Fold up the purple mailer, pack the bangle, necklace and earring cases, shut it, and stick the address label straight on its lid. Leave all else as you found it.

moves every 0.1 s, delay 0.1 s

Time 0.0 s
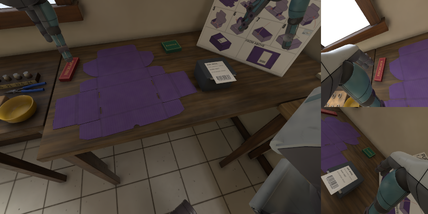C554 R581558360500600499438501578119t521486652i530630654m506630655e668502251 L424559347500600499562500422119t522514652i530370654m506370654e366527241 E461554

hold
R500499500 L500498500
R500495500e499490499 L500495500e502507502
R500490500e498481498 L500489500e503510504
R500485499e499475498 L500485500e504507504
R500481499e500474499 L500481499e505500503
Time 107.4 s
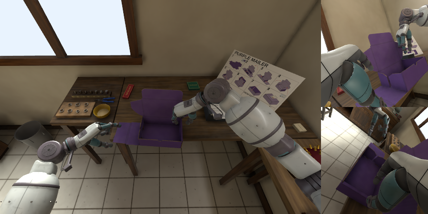C549 R527650353504599510400503507020t522529653i522586655m508554593e626622272 L440660339566567534456571445060t521499654i521390655m508446593e393648198 E500549

L499510489517506497500t500494499i500505500
L499512489517506497500t500491500i500505500
L498515490516505497500t500494500i500501500
L499521492512505497500t500494501i500509500m500500499
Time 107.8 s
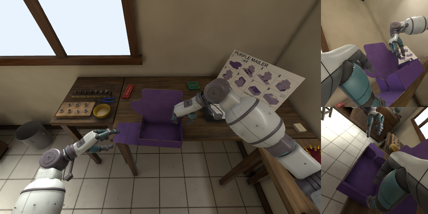C549 R527650353504599510400503507020t522529653i522586655m508554593e626622272 L439663335571556542456583464050t522492653i522396655m508446593e402652197 E500549

L500526496508503498500t500499500i500501500m501500500
L500526499503502499500t500497500e505503506
L500524499m500500501
L500519500t500498500
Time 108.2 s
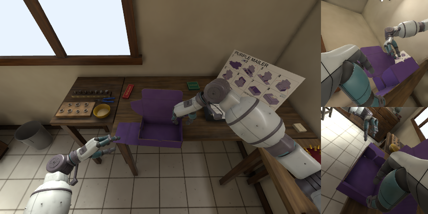C549 R527650353504599510400503507020t522529653i522586655m508554593e626622272 L439673334575549545458587474046t522488653i522398655m509446593e408654199 E500549

L501515500
L500508500
L500503500
hold
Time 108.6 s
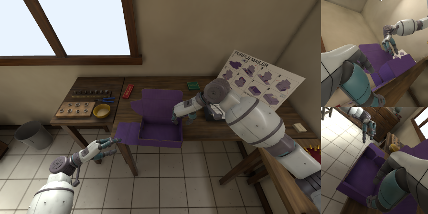C549 R527650353504599510400503507020t522529653i522586655m508554593e626622272 L439677334574550544458587474045t522487654i522398655m508446593e409655200 E500549

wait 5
Rt499498500i500503500
Rt499490502i500513502m499501513
Rt499477502i500527501m498512537
Rt500464500i504532500m498547556
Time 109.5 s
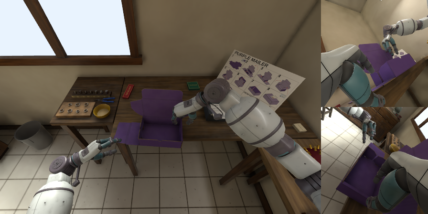C549 R527650353504599510400503507037t521520655i522600657m508555608e626622272 L439677334574550544457587474045t522487654i522398655m508446593e409655200 E500549

Rt501470498i503528497m498572546
Rt501478497i507518497m499563524
hold
Rm500512499
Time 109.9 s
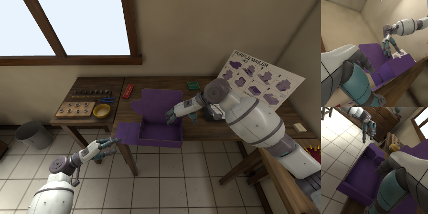C549 R527650353504599510400503507119t522488652i529628654m506627655e626622272 L439677334574550544457587474045t522487654i522398655m508446593e409655200 E500549

hold
hold
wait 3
R500513501
R500527502
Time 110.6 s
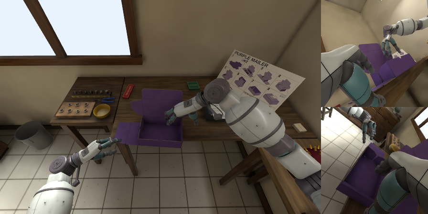C549 R527650353504599510400503507119t522486652i530628654m505630654e626622272 L439677334574550544457587474045t522487654i522398655m508446593e409655200 E500549

R500541502 L500500499
R501543503 L500500501
R501544502 L500500509
R500538502 L501500519
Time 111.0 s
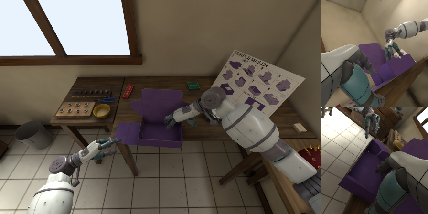C549 R527666354504599509400503507119t522486652i530628654m505630654e624627267 L439677334574550544457587474045t522487654i522398655m508446593e409655201 E500549

R500530501 L502499528
R500522501 L502498530
R500517500 L502490522499500502500
R500515499 L503481511498500505500
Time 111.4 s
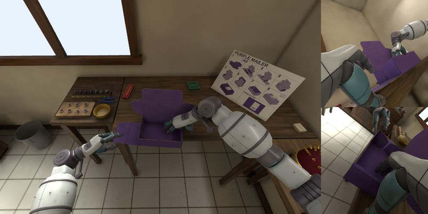C549 R527677354503599510400503507119t522486652i530628654m505630654e622629265 L440676344575550544458587474045t522487654i522398655m508446593e408656211 E500549

L507471504495501510500e474490497
R501508498m500501501 L514465503492503514500
Ri501503499 L521459505490504517500
R500507500m502500502 L528457506490504519500t500499500
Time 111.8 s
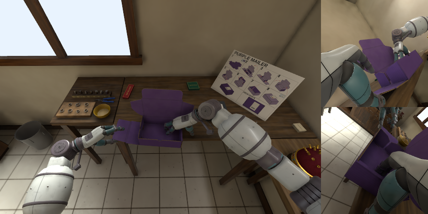C549 R527679355501599511400500508119t522486652i529628654m504630653e622630265 L443667347569561539447579469045t522487654i522398655m508446593e400653212 E500549

Rm502501502 L537457505490503519500
L544461503490504519500t500497499
L549469502491504518500t499497499e476485546
L551477502492503517500e491492551
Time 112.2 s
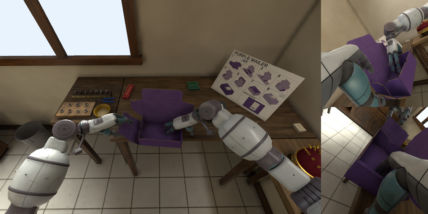C549 R527679355500599511400499508119t522486652i530630654m505630654e623630264 L458651348548585523424553462045t521487653i522398655m508446593e379642227 E500549

Ri500501500m502502501 L549486501492503516500e504498550
Ri499500500 L539492500494503513500t500498500
L502497502496502508500
Rm502502501 L463501503
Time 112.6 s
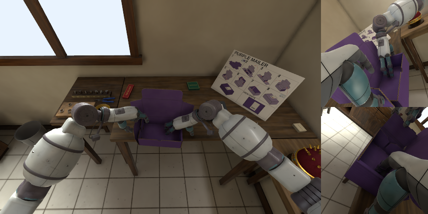C549 R527678355500599511400499508119t522486652i530630653m506630654e622630264 L474646347529595513414532461044t520486653i522398655m508446593e380641242 E500549

L442501504500501498500
Ri501500500 L443502503502502496500t501499501e476485480
L445505504503503496500e482489479
Rm502503501 L445507504505504495500t501501500e487492478
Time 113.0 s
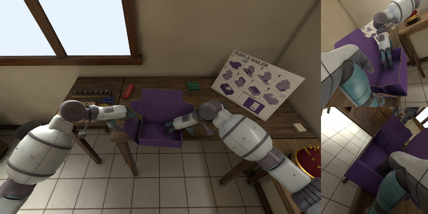C549 R527678355500599511400499508119t522486652i530629654m506629655e623630264 L454647348531594514413534463043t521485653i522398655m508446593e370635235 E500549

L445511505508504494500t500501500
L446517505509504493500
L453523505507504494500
L463527505504505495500
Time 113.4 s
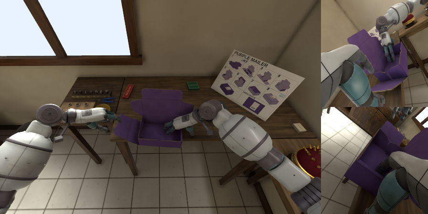C549 R527678355500599511400499508119t522486652i530628654m506630655e623630264 L433652350541589521415545473044t521486653i522398655m508446593e368634227 E500549

Rm502503500 L475527505502505497500
L484523505501505498500
L492513503
L497505502
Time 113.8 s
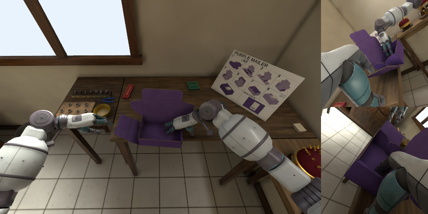C549 R527678355500599511400499508119t522486652i530628654m506630655e623630264 L423661351547586521416551480044t521486653i522398655m508446593e370636228 E500549

hold
Rm501503500
Ri500503499
hold
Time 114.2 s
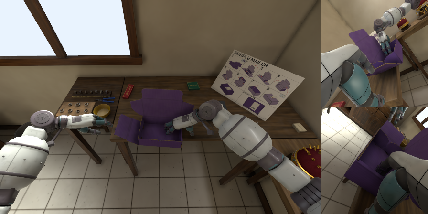C549 R527679355500599511400499508119t522486652i530629654m506630654e622630264 L423661351546586521416550480044t521486653i522398655m508446593e370635229 E500549

Ri499503499
L500501501
Ri500499500
Rm501503501
hold
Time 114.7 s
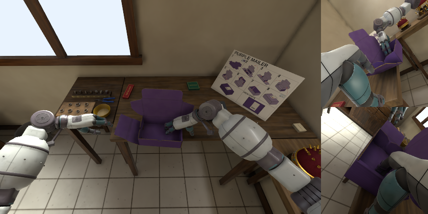C549 R527679355500599511400499508119t522486652i530630653m506630654e622630264 L423662351546586521416550480044t521486653i522398655m508446593e370635229 E500549

hold
hold
hold
hold
hold
Rm502504501
L499501501
hold
hold
hold
hold
hold
Rm501504500
hold
hold
hold
hold
hold
hold
Rm501504500
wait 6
L503513491501487499500e520516468
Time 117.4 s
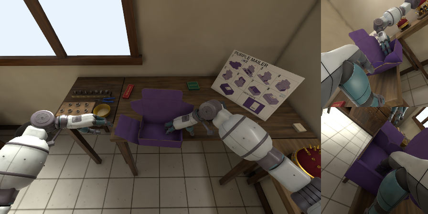C549 R527678355500599511400499508119t522486652i530630653m506630654e623630264 L423662351546586521416550480044t521486653i522398655m508446593e370635229 E500549

L505525481501474497500e535525436
Rm501504500 L509528476501475496500e537524434
L512512489502490497500
L518500503502504499500
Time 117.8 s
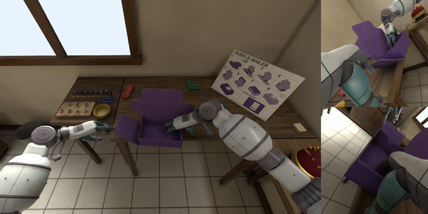C548 R527678355500599511400499508119t522486652i530630653m505632654e622630264 L425669346542584534426553460044t521486653i522398655m508446593e381643210 E500549

L520490510501510499500
Rm501500500 L524483510500512500500
Rm500500501 L530476510499516500500
Rm499500501 L535474513500522500500
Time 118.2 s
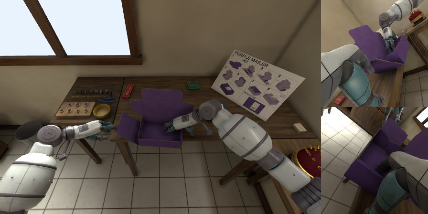C549 R527679354500599511400499507119t522486652i530630653m507633653e623630264 L434664348547583529421554471044t521486653i521398655m508446593e380643220 E500549

Rm499499501 L537478518500527499500
Rm500498501 L538483521500529498500
L539488519499526498500
Rm500498502 L539492513499519499500
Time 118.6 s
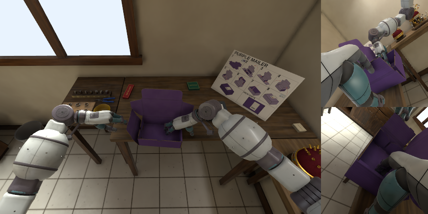C549 R527679354500599511400500507119t522486652i530630653m507632654e623630264 L450656354555583511417556501044t521486653i522398655m508446593e382640248 E500549

Rm499498502 L537496505499510500500
Rm499497502 L534501500i499498500
L530508498
L527514498
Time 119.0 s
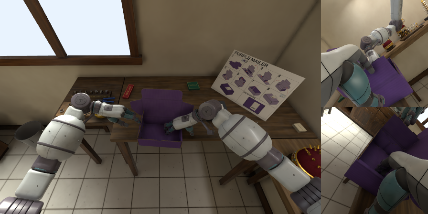C549 R527678354500599511400499507119t522486652i530630653m506632654e622630264 L464654355556583502418556511043t521486653i521399655m508446593e388642256 E500549

Rm499496502 L524519499501499501500
L520522500501499502500i500497500
L515524500500500503500i500497500
L509522500
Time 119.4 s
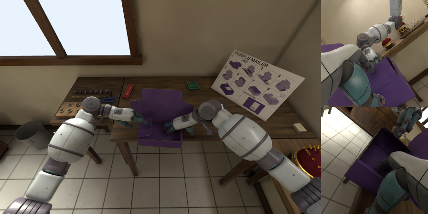C549 R527678354500599511400499507119t522486652i530630653m506632654e622630264 L473662355555583503417555511044t521486653i521397655m508446593e393645255 E500549

L504513501500500502500i501499500
Rm500495501 Li501500500
hold
Li500501500
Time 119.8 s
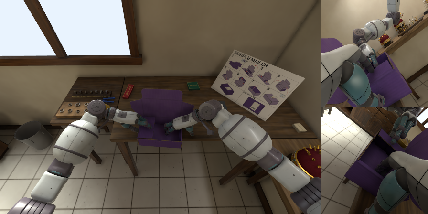C549 R527678354500599511400499507119t522486652i530630653m506631654e622630264 L474666354554584503416553511045t521486653i521396655m508446593e393645255 E500549

Rm500495502
Lt500499500i501500500
L505501498501499505500t500496500i501500500
L510501494501499512500t500495500i500500501
L511503494501498517500i499500500
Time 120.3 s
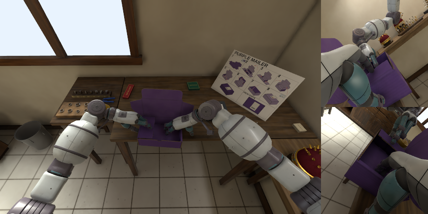C549 R527678354500599511400499507119t522486652i530630653m506631654e623630264 L475666354552585504415551511044t521485653i522396654m508446593e393645255 E500549

Rm499495502 L507504498501498518500t501498500i500504500
L505506500501499517500t502494500i501507500m500500498
L504506501501499517500m500500497
L503506501501498517500t502492500m500500496
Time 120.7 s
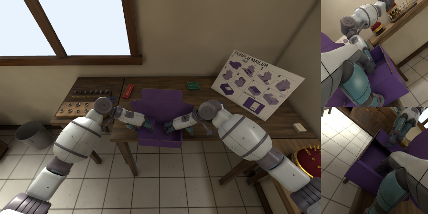C549 R527678354500599511400499507119t522486652i530630653m506631655e623630264 L477668353528596506404527510041t520484653i522400655m508445592e389641259 E500549

Rm500494501 L502505501501498516500t501492499i500504499
L501505501501499514500i500504499
L501505501501499513500t501494499i500505499
Rm500494502 L500504501500499512500t502494500i500505500
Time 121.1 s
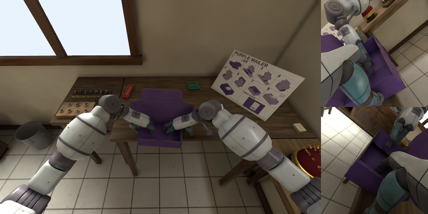C549 R526678354500599511400499507119t522486652i530630653m506631654e622630264 L477670353506599509400506508035t520479653i522402654m508446589e388639264 E500549

L500503501500499510500i500505500
L500502501501499509500i500505500
Rm500493502 L499502502501499508500t501495500i500505500
L498502502500499507500i500505500
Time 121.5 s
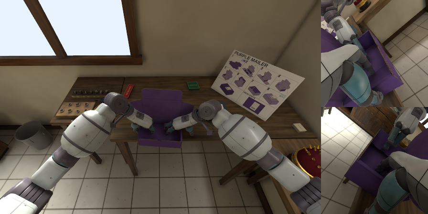C549 R526678354500599511400499507119t522486652i530630653m506631654e622630264 L476671353492599510401492507031t521476653i522405654m508446589e389637268 E500549

L497502501500499506500t500495499i500505500
L498502501500500505500t500496499i501506499
L497501501500500503500t500496499i501507499
L497500501500500502500
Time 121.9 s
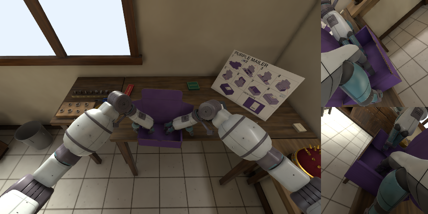C549 R526678354500599511400499507119t522486652i530630653m506631654e622630264 L475672353485598510401484506025t521472652i522407654m508446589e389637270 E500549

Rm500492502 L497500501
L498501501t500498500
hold
hold
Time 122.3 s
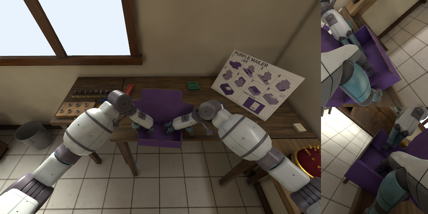C549 R526678354500599511400499507119t522486652i530630653m506631654e622630264 L474671353484598510402483506022t521469652i522409654m508446589e389636270 E500549

Lt500499500i500505500
hold
Lt500498500
Li501505499
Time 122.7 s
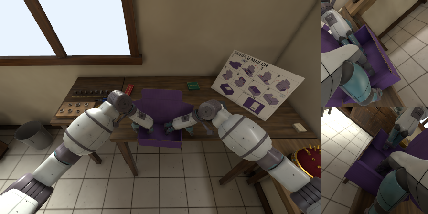C549 R526678354500599511400499507119t522486652i530630653m506631654e622630264 L474671353484598510402483506021t521469652i522409654m508446589e389636270 E500549

L497502501500500499500i501506499
L495503501500500496500t500498500
Rm500491502 L494502501499501493500
L493501501499501490500
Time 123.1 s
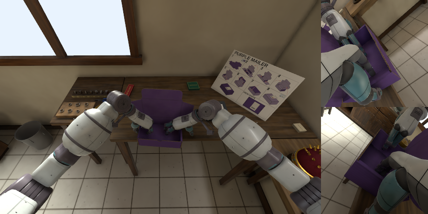C549 R526678354500599511400499507119t522486652i530630653m506631654e622630264 L473672353487599510401486506018t522467652i522411654m508446589e387637268 E500549

L492501502499501488500t500499500
L492502501499501486500t500499500i500505500
Rm499491503 L492501502499501485500
L493502501499501486500t500499500
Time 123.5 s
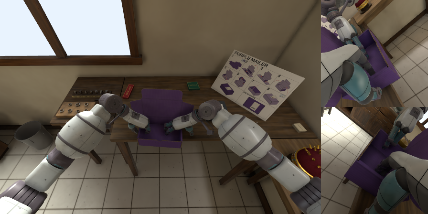C549 R526678354500599511400499507119t522486652i530630653m506631654e622630264 L471672353501600509400501508017t522466652i522411654m508446589e385637264 E500549

L494502502499501489500t500498500i501507499e501506488
L496502501499501492500
Lt500498500
Li501507499
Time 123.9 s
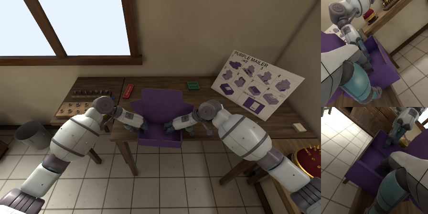C549 R526678354499599511400499507119t522486652i530630653m505630655e622630264 L470672353518598507402517509015t522464652i522411655m508445588e385639259 E500549

Rm500491501
R500501501500500500500 L500501501t500499500i501507499
Lt500498500i501508499m500500499
Lt500497499i501509498
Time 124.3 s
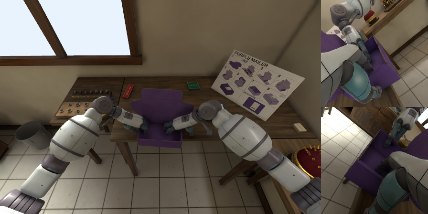C549 R526678354497599511400497506119t522486652i530630653m505625656e623630263 L470672353518598507402518509013t522463652i523413655m508446588e385639259 E500549

Rm501501500 Lt500496499i501509499
Rm501502499 Lt500495499i501509499m500500499
Rm501503499 Lt500494499i501508499
R501503500499500498500m501503499 L500501499t500492498i501509498m500500499
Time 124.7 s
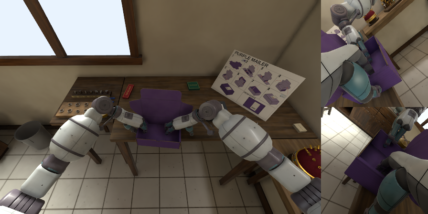C549 R526678354499599511400498507119t522486652i530630653m506625655e623630263 L470672353518598507402518509009t522461652i523419654m508446587e385639258 E500549

R502505501498501495500m500504500 L500502499t500490498i501509498m500500499
R502507501498501494500m500504500 L499502498t500489497i501510497m500500499
R501508500m499503500 Lt501488497i502510497m500500499
Rm499503501 Lt502488497i502510498m500500499
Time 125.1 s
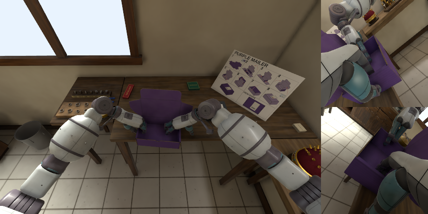C549 R527678355502599510400501507119t522486652i530630653m507628654e622629265 L470672353518598507402517509005t521459652i524422654m509446586e385639259 E500549

Rm498503501 Lt503487497i502510498m500500498
Lt503486496i502511497
Rm498504501 Lt503484495i502513496
L502501500500500501500t503483495i502515496
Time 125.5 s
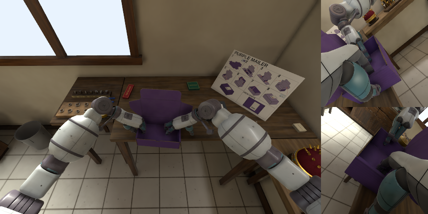C549 R527678355501599510400500507119t522486652i530630653m506629654e622630265 L469672353518598507402518509004t521459652i524423654m509446584e385639258 E500549

L504501500501499511500t503482494i502515495m500499499
Rm498505501 L506501500501498523500t503481494i502516495
L507501500502498528500
L506501500502498525500t504478493i503516495m500500499
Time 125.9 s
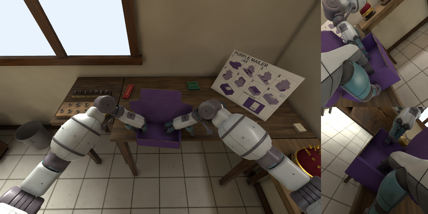C549 R527678355501599510400500507119t522486652i530630653m506629654e622630265 L470672353499600509400498507005t521460653i524424653m509445583e385636266 E500549

L503501500501499516500t504476492i503516495
Rm498505501 L499502500t504474491m500500498
L496502500499501495500t503472490i502516495
L493502501499501485500t503471489
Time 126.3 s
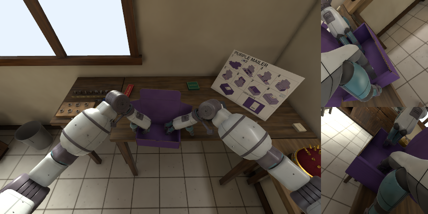C549 R527678354501599510400500507119t522486652i530630653m506630654e622629265 L470671353482598510402481506006t522461653i524425653m509445581e385635269 E500549

L492502501498502479500t504470489i503518494m500500499
L492503501498502479500e496508477
L495503501498502482500i504522492m500500499
L497503501499501487500t504473489i504524491
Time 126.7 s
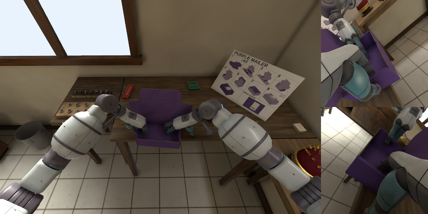C549 R527678354501599511400500507119t522486652i530630653m506630655e623630265 L469671353509599508401509508003t522457652i524423654m509445580e384638260 E500549

Rm499506500
L501502501500500497500
Lt505476490i505526490m500499499
hold
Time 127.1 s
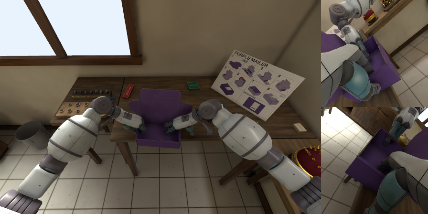C549 R527678354501599511400500507119t522486652i530630653m506630655e623629265 L469671353518598508402517509002t522456652i524423654m509445580e384638258 E500549

hold
hold
Rm498506500 L502503500500500502500
L503505500500500503500t503480493i501521492
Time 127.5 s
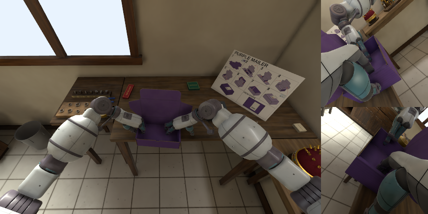C549 R527678354501599511400500507119t522486652i530630653m506630655e623629265 L469671353518598508402517509002t523456651i526423654m509444579e384638258 E500549

L503509500t503484495i501517494
L502513500499501501500t503486496i501514495
Rm498506500 L502517501t501488497i502513496
L502520501t501490497i502512496
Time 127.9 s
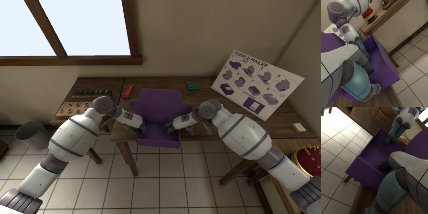C548 R527678355501599511400500507119t522486652i530630653m505630655e622630266 L469673354515599508401514509004t522457652i524423654m509444579e384638260 E500549

L501520501t501490497i502511497
L500517501i502510498
Rm500506499 L500517501t501490497i501509498
Lt501490498
Rm500506500
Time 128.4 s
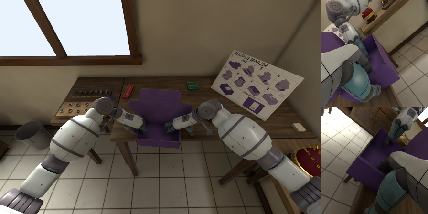C548 R527678355501599511400500507119t522486652i530630653m505631654e622630265 L469674354515599508401514509006t522459652i524423654m509443577e384639260 E500549

Rm500505500 Li501509498
hold
Rm501505500 Li501508498
Rm501505501
Lt501490497
L499511501499499501500t502482495i503515496m500502503
L498502501499499503500t503473490i504525491
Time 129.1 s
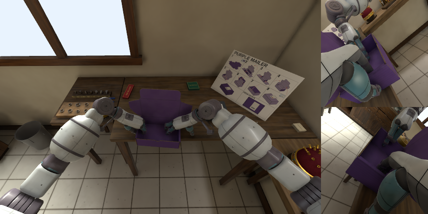C548 R527678355501599511400500508119t522486652i530630653m506631654e622630265 L469674354514599508401514509006t522460652i524423654m509443577e384638260 E500549

Rm500504500 L499497501500499508500t503472490
L502496501501499515500i504526490
L504496501502498520500t503472489
Rm499502501 L506496500502498522500t503471489m500499500
